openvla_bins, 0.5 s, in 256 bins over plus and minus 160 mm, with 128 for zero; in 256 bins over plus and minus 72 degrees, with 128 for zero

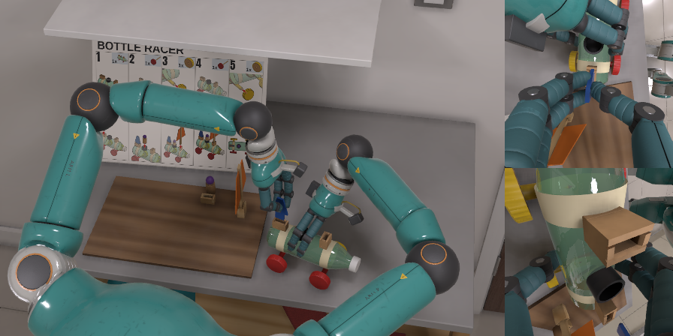R 108 157 1659, -41 80 44, -42 27 -87, 53, tips 0 -37 145, 12 33 146, -12 33 147. L 56 72 1603, 23 68 70, -44 72 -54, 0, tips 0 8 144, 12 -6 146, -12 -6 146. Camera 1362, -3 -70 -71

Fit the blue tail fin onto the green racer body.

128 128 128 128 128 128 77 128 128 128 128 128 128 128 128 128 129 135 137 128 128 128 0 128 128 128 128 128 128 128 128 128
